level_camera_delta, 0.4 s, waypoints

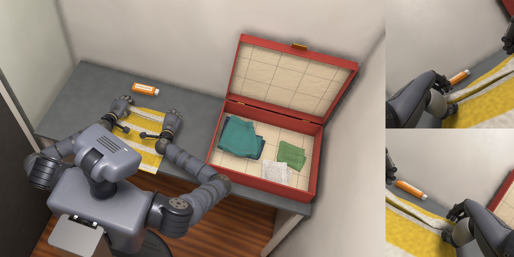R -13 1450 1001, 6 78 63, 24 -62 75, 31, tips 15 23 124, 21 69 125, 4 70 125, -12 65 122, -28 66 109. L -208 1453 1062, 30 79 54, -24 61 -75, 34, tips 15 -22 124, 21 -71 125, 4 -72 125, -13 -72 122, -28 -74 109. Base. Camera 1484, 6 83 55, 100 -7 0

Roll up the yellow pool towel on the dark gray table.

R498489496491501502491t500508499i500496499m500497499r500500500l500500500 L501489497493500503491t501495499i500503500m500502500r500506500l500506500 B500500500
